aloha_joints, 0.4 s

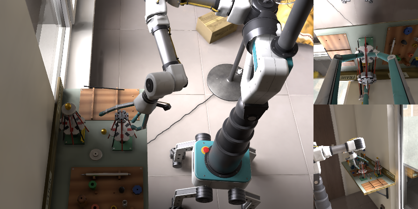R joints 99 11 -107 122 70 -80 55, 474 109 163, 31 0 -95, 48 86 16, 88, tips 0 -13 200, 11 7 199, -108 63 186. Torso joints 363. Base. Camera 421 857 1493, -3 -53 -84, -100 -5 6
[1.723, 0.193, -1.875, 2.129, 1.223, -1.393, 0.956, 0.50, 0.000, -0.013, 0.200, 0.011, 0.007, 0.199, -0.108, 0.063, 0.186, 0.363, 0.000, 0.000, 0.000]

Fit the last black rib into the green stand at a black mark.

[1.782, 0.227, -1.808, 2.193, 1.305, -1.436, 0.959, 0.50, 0.000, -0.013, 0.200, 0.012, 0.006, 0.200, -0.108, 0.063, 0.186, 0.363, 0.000, 0.000, 0.000]
